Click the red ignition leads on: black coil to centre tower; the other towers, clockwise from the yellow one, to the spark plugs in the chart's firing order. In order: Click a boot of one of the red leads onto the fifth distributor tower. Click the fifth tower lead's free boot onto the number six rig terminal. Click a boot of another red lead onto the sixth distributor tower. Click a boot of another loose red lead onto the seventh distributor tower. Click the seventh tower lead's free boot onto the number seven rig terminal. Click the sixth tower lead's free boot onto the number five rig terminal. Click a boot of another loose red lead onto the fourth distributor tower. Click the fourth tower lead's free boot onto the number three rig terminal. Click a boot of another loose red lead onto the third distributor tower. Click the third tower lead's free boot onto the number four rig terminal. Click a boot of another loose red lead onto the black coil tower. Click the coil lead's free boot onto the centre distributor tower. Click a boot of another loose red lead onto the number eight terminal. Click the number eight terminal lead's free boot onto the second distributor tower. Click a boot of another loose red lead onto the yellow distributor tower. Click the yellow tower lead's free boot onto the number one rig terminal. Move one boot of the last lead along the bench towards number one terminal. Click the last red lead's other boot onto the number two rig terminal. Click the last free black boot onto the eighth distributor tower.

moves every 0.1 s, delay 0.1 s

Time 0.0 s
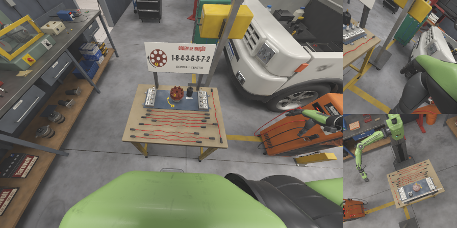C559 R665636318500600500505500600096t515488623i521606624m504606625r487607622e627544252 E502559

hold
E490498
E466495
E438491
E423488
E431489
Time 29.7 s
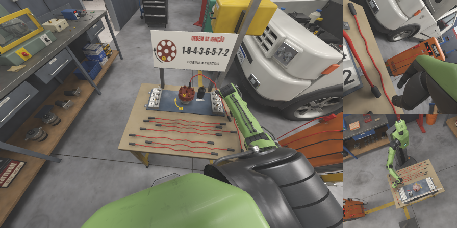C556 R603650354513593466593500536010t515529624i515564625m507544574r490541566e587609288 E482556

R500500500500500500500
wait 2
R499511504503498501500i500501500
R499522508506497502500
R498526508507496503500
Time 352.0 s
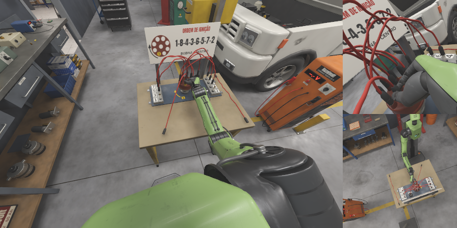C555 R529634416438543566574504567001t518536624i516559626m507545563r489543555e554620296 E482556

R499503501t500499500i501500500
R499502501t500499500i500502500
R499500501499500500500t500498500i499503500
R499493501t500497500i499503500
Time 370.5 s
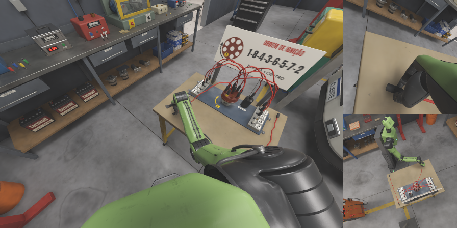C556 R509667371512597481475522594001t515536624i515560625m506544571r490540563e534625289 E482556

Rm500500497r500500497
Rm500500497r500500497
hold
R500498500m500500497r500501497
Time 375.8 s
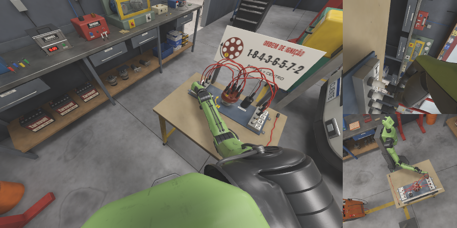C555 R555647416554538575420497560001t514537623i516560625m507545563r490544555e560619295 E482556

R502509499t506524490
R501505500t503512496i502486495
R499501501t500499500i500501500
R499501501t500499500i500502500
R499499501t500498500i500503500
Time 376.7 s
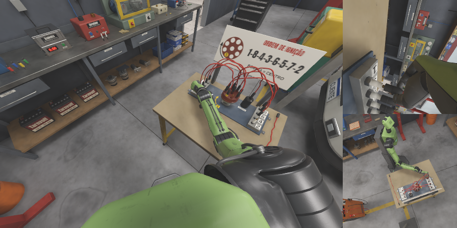C556 R554644416555539574420498560007t514533624i515564625m507545563r490544555e560619295 E482556

Rm500501503r500498505
Rt501498500m500498507r500499505
Rt501503501i500496500m499498510r500497510
R499499499i500495500
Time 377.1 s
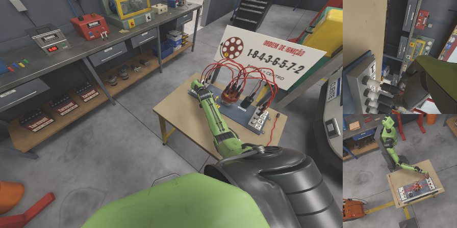C556 R555644416555539574420498560009t514531624i515564626m507545565r490542558e560619295 E482556

Rt500504500i500495500
Rt501506500i501494500r500500501
Ri501494500
Rt501507498i501492498
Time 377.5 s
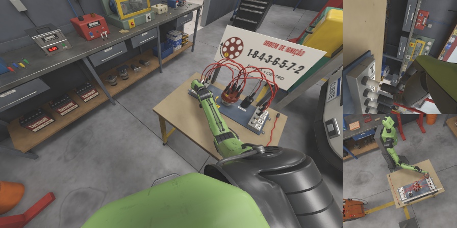C556 R554643416555539574420498560002t515535625i516560626m506543574r490540566e560619294 E482556

Rt503522491i504478490m500500498r500500498
Rt505536480i507465479m501500497r500500497
Rt506543475i509459473r500500497
R501504500t507545472i510456470m500500497r500500497
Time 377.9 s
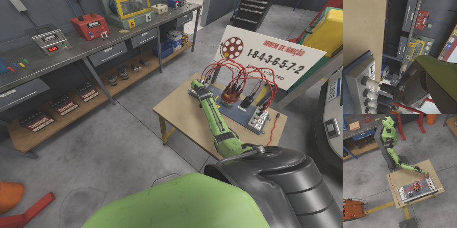C556 R554643416555538574420498560000t515536624i516557626m506543573r490540565e560619295 E482556

R502507499m500500497r500500497
R503510499m500500497r500500497
R505514499m500500497r500500497
R507517498
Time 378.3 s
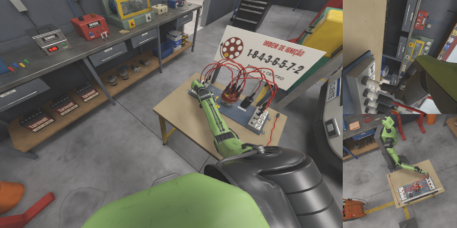C555 R555643416555538575420497560000t513541623i516559626m507543569r490540561e560619295 E482556

R508520496t509540474i511453469m500500497r500501497
R510522495
R511524495t510537476i512449468m500500497
R511526495t509534477m500501498r500501499
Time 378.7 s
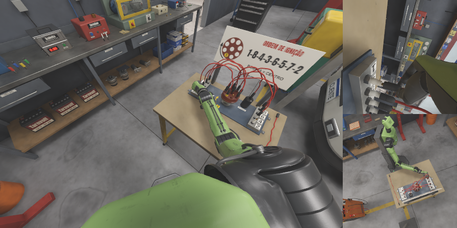C555 R556644416554536576420495559000t512547621i515566627m507544566r490541557e562620295 E482556

R510527495
R508524496t509529480i513443467m500501499r500502499
hold
R506523497
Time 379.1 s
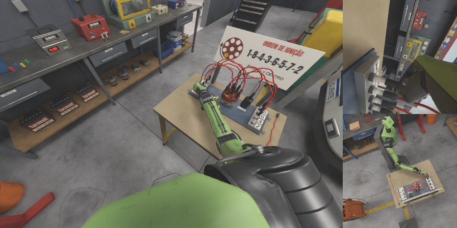C555 R558646415554536576420494559000t512553618i514571627m507545564r490542556e563620294 E482556

hold
R505522497t509526482i513442468
R503517499t507515490i510452478m500500502r500499502
R501512500t504492502i504475493m500498507r500497506
R499508501t503475506i501495498m500499507r500499507
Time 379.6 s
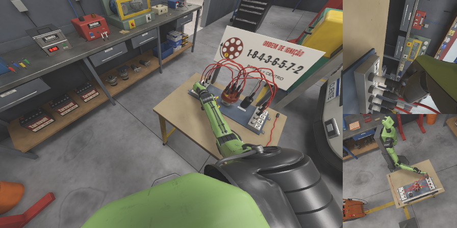C555 R558646415554536576420494559000t512551619i514570627m507545564r490542557e563620294 E482556

R499504500t503474505i501499498m500500504r500500507
R499502499t502477504m500500502r500499505
R497496498t500492501m499500502
R492493490499499500500t499500500i501497499
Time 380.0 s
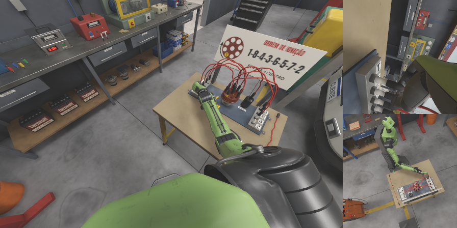C556 R557646414555539574420498560018t515524625i515570625m507544570r490541565e562620293 E482556

R486492483499498501500i501496499m500500502
R481496479496500506500t500502500m500500502
R478501479493503511500i499499501m500500502
R480504478490506513500i499500501
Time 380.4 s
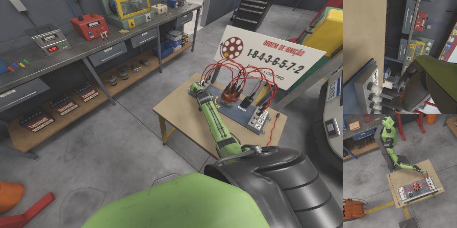C556 R550644408553545572420496560015t515526624i516567625m506543573r490540566e562622289 E482556

R488507476489507512500m500500501
R505510472491507507500
R522512469493506502500
R534511467495504499500
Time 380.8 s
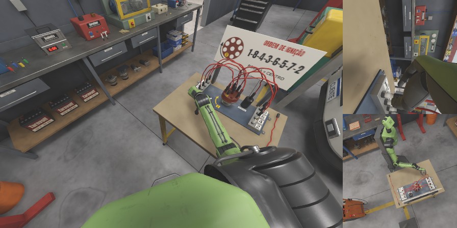C556 R549648396552561560427494568015t515526625i515568626m506543574r490540566e563624283 E482556

R537509467497503497500t500502500i500498500
R538507466497501494500t500501500i500499500
R538504464497499493500t500502500i500498500
R537501460497497491500
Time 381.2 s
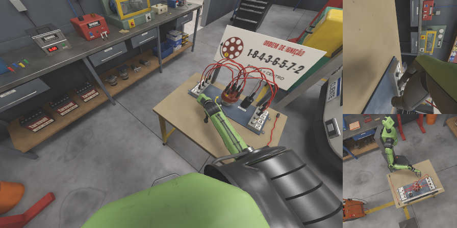C556 R562652383556561556429500571013t515527625i515567626m506543574r490540566e578621272 E482556

R534499456496494491500
R526497450494490490500t501508498i501491498m500500499r500500499
R517497445491486490500t500501500i500498500m500500501r500501500
R503499441489482491500m500500501
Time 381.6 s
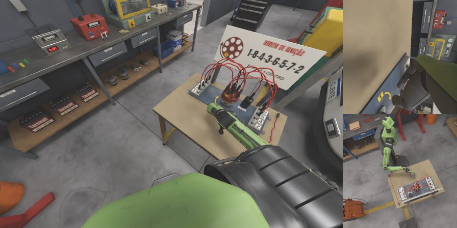C556 R576651362558557558423516562006t516531624i516562625m506543574r490540565e601606260 E482556

R491502439486480494500r500500501
R483505439483481496500
R479507440482482498500
R478507444483484500500
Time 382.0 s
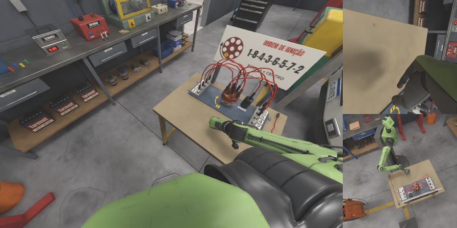C556 R573652341548563561413531537009t515529625i515564626m506543575r490540566e618578260 E482556

R480506450484487501500
R483505456486490501500
R487504464488492501500
R493502479492495501500
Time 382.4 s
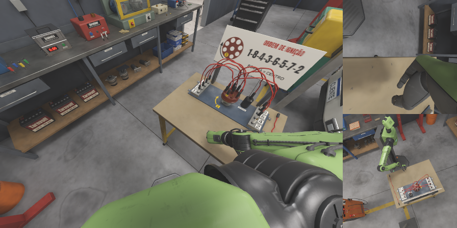C556 R563655317536577553407536509009t515529625i515564626m506543575r490540566e621563270 E482556

hold
R500500500
hold
R500499500
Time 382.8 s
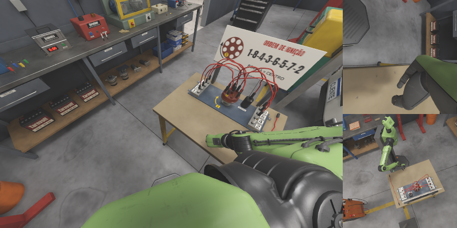C556 R562656313534580550407536505009t515529625i515564626m506543575r490540566e620559274 E482556

R500495500e500496500
R500488501e500489499
R500480501e500481500
R501474500e499476502
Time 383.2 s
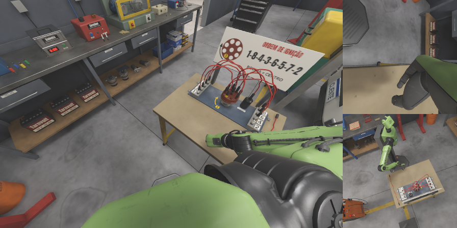C556 R562656313534580550407536505009t515529625i515564626m506543575r490540566e620560275 E482556

R501470499e499473505
R501472499e499475504
R501473500e500476502
R502475500e500477500
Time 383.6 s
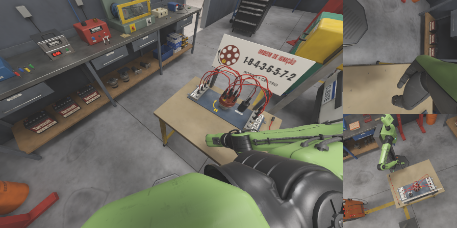C556 R562655313535579550407537505009t515529625i515564626m506543575r490540566e620559276 E482556

R502475499e500478499
R502478499e501480496
R502484499e502484493
hold
